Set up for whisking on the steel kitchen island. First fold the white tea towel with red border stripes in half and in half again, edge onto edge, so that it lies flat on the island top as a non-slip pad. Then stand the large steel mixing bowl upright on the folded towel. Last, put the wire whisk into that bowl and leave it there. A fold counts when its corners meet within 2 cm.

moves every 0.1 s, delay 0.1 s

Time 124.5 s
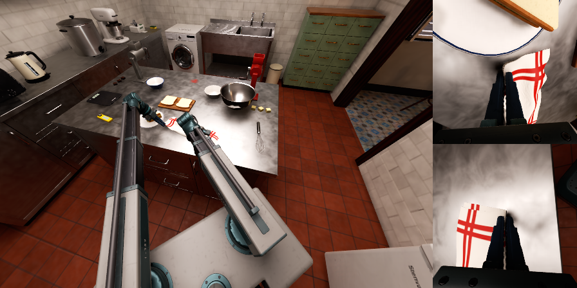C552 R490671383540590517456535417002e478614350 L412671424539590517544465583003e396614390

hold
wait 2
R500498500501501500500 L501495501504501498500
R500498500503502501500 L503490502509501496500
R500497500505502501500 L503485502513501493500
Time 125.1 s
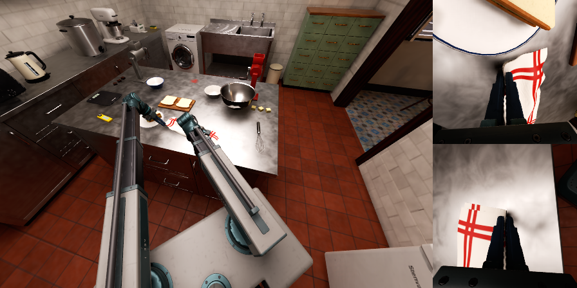C552 R490671383540590518455536418002e478614350 L413669425542588522544459580003e395614387

R500496500506501500500 L504480503516501492500
R500495501507501500500 L503477504517502491500
R501494502508502500500 L504474505518502491500
R501494502509503500500 L506472506518502491500
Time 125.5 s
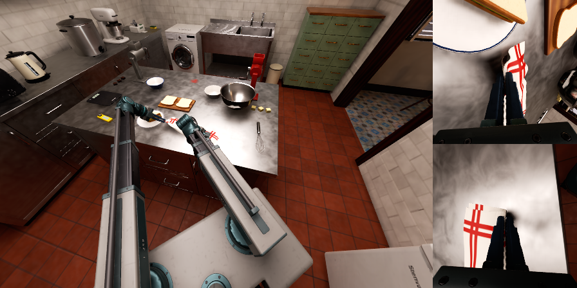C552 R490669384540588526453544423002e478614346 L414661427553574541539436566003e391614378

R501493502509503500500 L506470505517502491500
R501493503509503500500 L507468506517502491500
R501492503509503500500 L508467506517502491500
R501491504510502500500 L509465506517502491500
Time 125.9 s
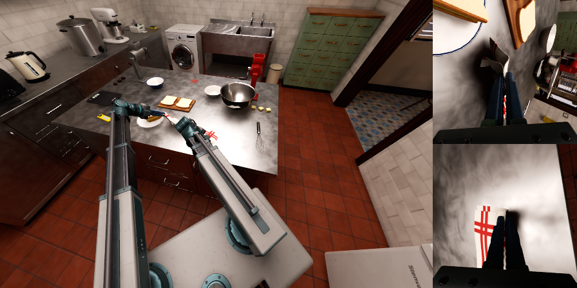C552 R490666385541583537450555433002e478614342 L418647430564552557530415544003e388614372

R501491505509502500500 L508464505517502491500
R501492505508502500500 L507469503514502493500
R501494503506502500500 L505477502510501495500
R501496501 L503486501505500497500
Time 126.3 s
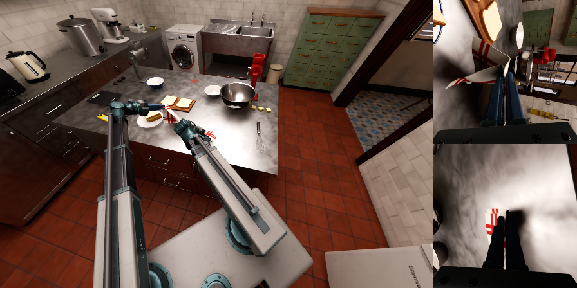C552 R491664387542579544448561440002e478614339 L420637432569536563523407528003e388614370

R501498500501500500500
hold
hold
hold
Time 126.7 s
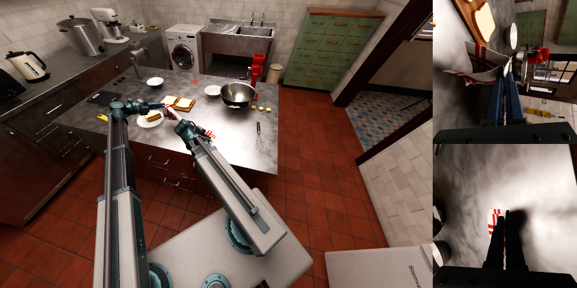C552 R491664388542579544448561440002e478614339 L420636432569534563522406526003e388614369

hold
hold
hold
hold
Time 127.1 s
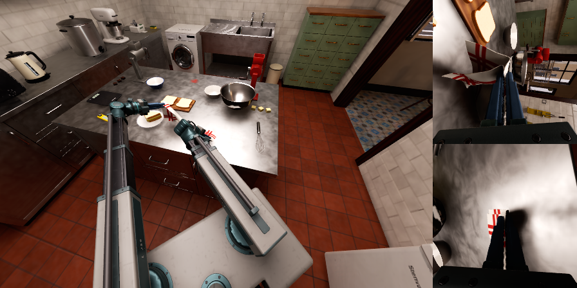C552 R491664388542579544448561440002e478614339 L420636432569534563522406526003e388614369

hold
hold
hold
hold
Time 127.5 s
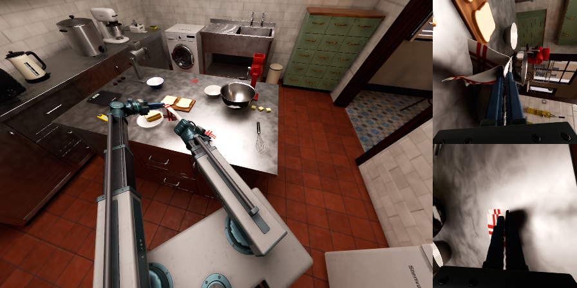C552 R491664388542579544448561440002e478614339 L420636432569534563522406527003e388614369

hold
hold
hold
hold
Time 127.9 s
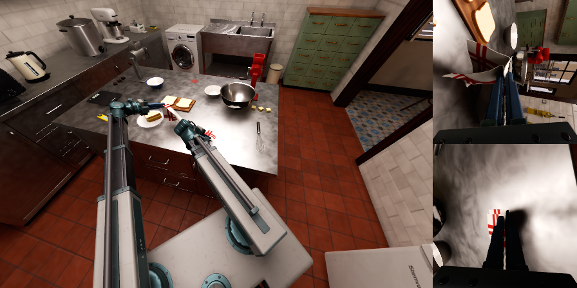C552 R491664388542579544448561440002e478614339 L420636432569534563522406527003e388614369

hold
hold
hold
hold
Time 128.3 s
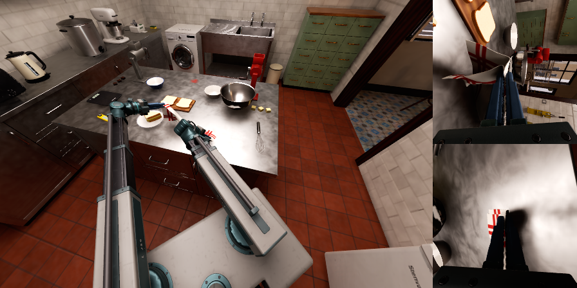C552 R491664388542579544448561440002e478614339 L420636432569534563522406527003e388614369

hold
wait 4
R500498499
R500496499 L501495499
R500490499e500492500 L501490499e499492501
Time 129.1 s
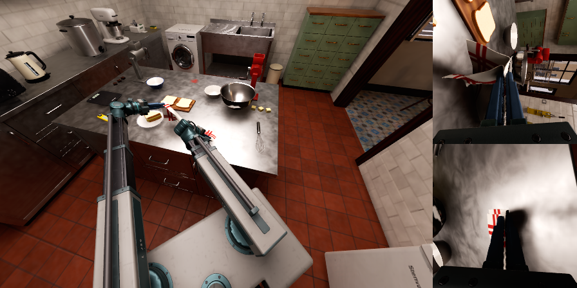C552 R491664388542579544448561440002e478614339 L420636432569534563522406527003e388614369

R501483499e500485500 L501482499e499485501
R501477499e500480499 L500476499e499480500
R500472499e499478498 L500471499e498478500
R500469499e497477497 L500468499e498477500
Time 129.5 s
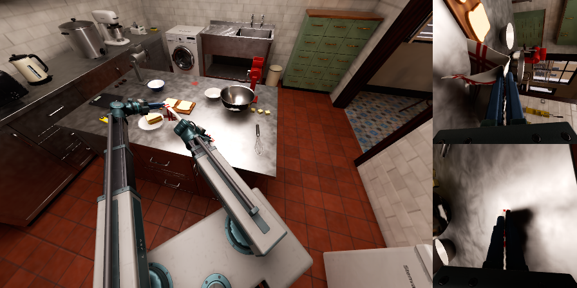C552 R491663388543579545448562441002e478614339 L420635432570534564521406526003e388614369

R500470499e498478498 L500470499e498478500
R500473499e500478499 L500473499e499478500
R500473499e500478500 L501473499e499478500
R501472499e500478500 L501472499e499478500
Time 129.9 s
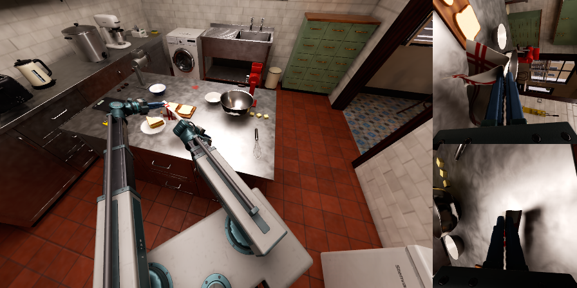C552 R491663388543578545449563441002e478614338 L420635432570533564521406525003e387614369

R501472499e500478500 L501472499e499478500
R500472499e500478500 L500473499e499478501
R500474499e500478500 L500474499e499478501
R500474499e500478501 L501475499e499478501
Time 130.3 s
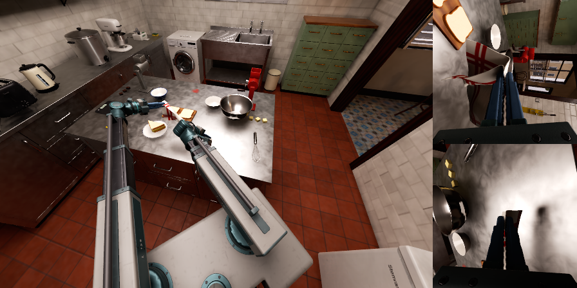C552 R491663387543578545449563441002e478614338 L420635432570533564521406525003e388614369

R501478499e502478502 L501478499e500478501
R501484499e502483502 L501484499e500483501
R501492500e501492501 L500491499e499492501
R500497500
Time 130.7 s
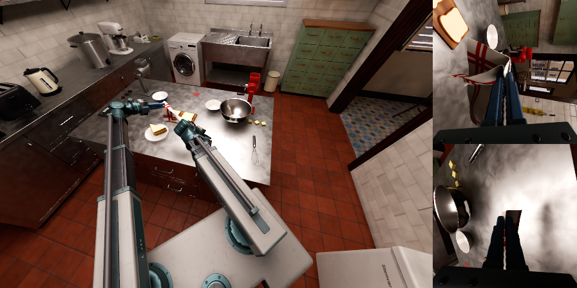C552 R491664388542579544448561440002e478614339 L420636432569534563522406527003e388614370

R500499499
hold
hold
hold
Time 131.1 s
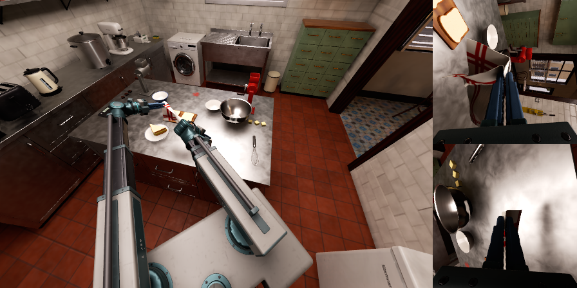C552 R491664388542579544448561440002e478614339 L420636432569534563522406526003e388614369

hold
R501502494497498501500 L498508491496499503500
R502506488493496502500 L494520483490498505500
R502510482490494502500 L491529475485496508500
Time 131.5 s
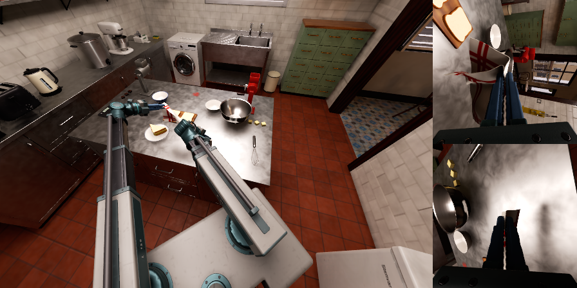C552 R491665385540582542449558436002e480614338 L419640429567541562525409533003e388614367

R501511479487493503500 L490536471482495510500
R501511478486494503500 L489538469480495511500
R500510478485494503500 L489537468479495510500
R500509479485494502500 L490534467478495510500
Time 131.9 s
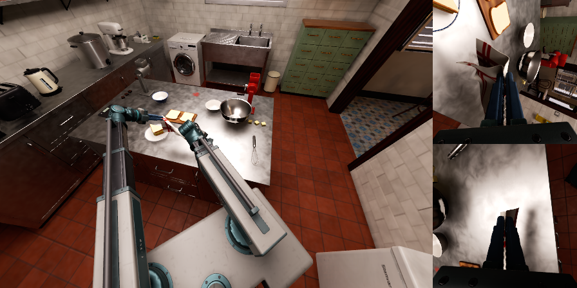C552 R491670377533590528454541422002e483614338 L414655416555566551533426559003e391614361

R499508479485494502500 L490531467478495510500
R499506479485494503500 L491527467478495509500
R499504479486494503500 L491524466478495509500
R499503479486495502500 L491520467478495509500
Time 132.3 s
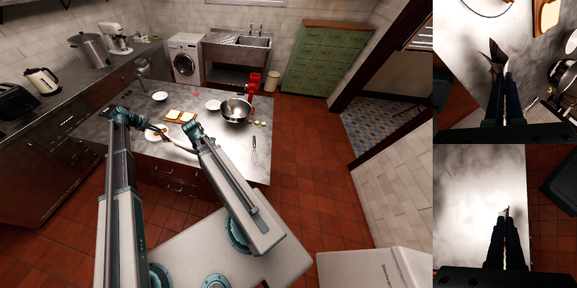C552 R491674368528595510460522411002e485614340 L410668402542586530536454581003e395614360

R498501479486495502500 L492516466478495508500
R497500480486495502500 L492512466478495508500
R497499480486495503500 L492508466478495508500
R497498479486495504500 L493504466477496507500
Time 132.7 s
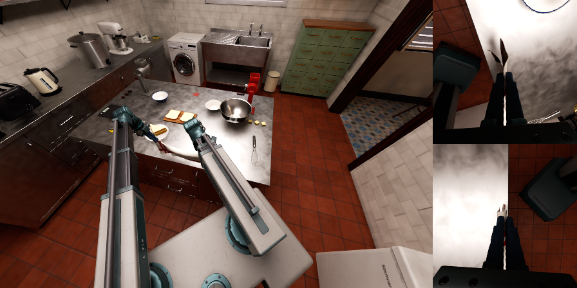C552 R489675359525597492467501406002e486614342 L406674388530596503532487594003e398614362

R497497480487495504500 L493499467478496507500
R498496484489496503500 L494497473482496506500
R499496488492497502500 L496495480487497504500
R499497493496499501500 L499496489493499502500
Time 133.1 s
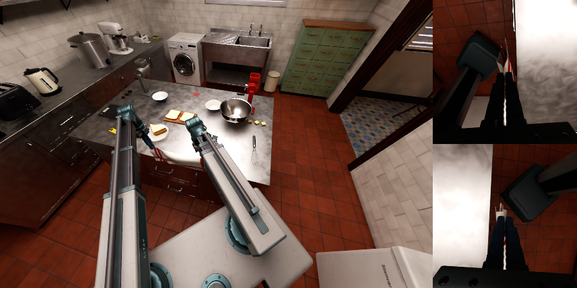C552 R488674353522595478473484405002e486614344 L404674376522595479527515595003e399614366

hold
hold
hold
hold
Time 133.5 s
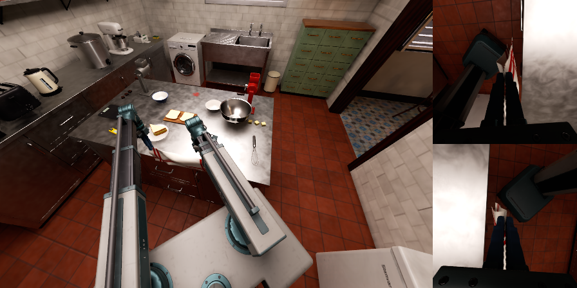C552 R488674352521595477473483405002e486614344 L404674375521595477526517595003e400614367

hold
R501499499
hold
hold
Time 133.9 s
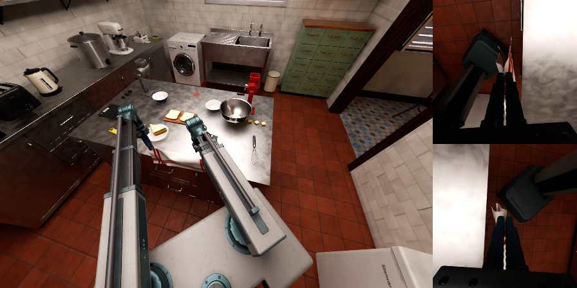C552 R488674352521595477473483405002e486614344 L404674375522595477527517595003e400614366

hold
hold
hold
hold
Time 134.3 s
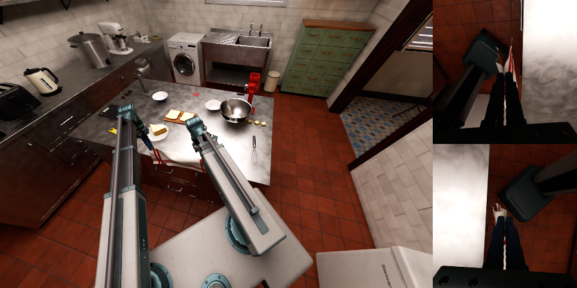C552 R488674352521595477473483405002e486614344 L404674375522595477527517595003e400614366

hold
hold
hold
hold
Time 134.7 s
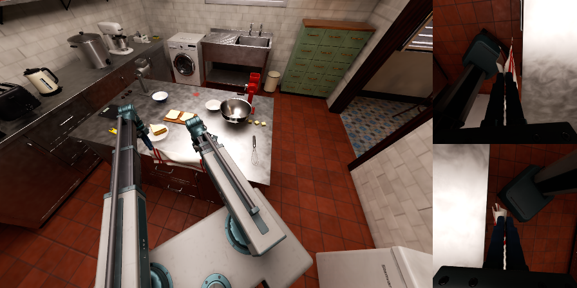C552 R488674352521595477473483405002e486614344 L404674375522595477527517595003e400614366

hold
hold
hold
hold
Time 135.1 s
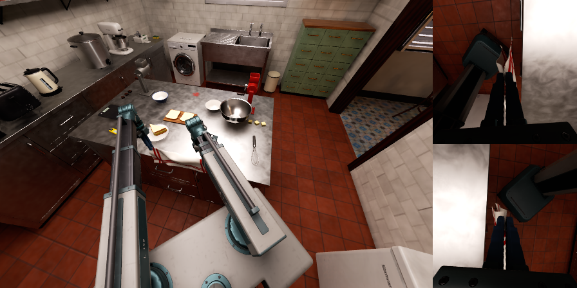C552 R488674352521595477473483405002e486614344 L404674375522595477527517595003e400614366

hold
hold
hold
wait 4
R500501499 L500501499
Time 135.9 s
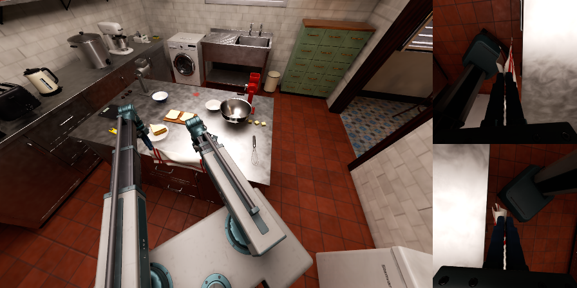C552 R488674352521595477473483405002e486614344 L404674375522595477527517595003e400614366

R500506499e500508501 L500506499e499508500
R500513499e500515501 L500513499e499515500
R500520499e501519500 L500520499e500519500
R501526499e502522499 L500525499e501522498
